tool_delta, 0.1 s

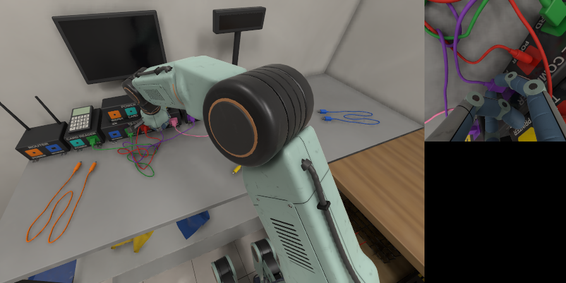R -212 449 497, -12 92 39, -30 -40 87, 21, tips 0 28 102, 14 0 144, -14 0 145. Base. Head -21 47. Camera 490, 0 73 68, 100 0 0

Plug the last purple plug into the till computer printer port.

R500505502497500500485i477499488m524498487 B500500500
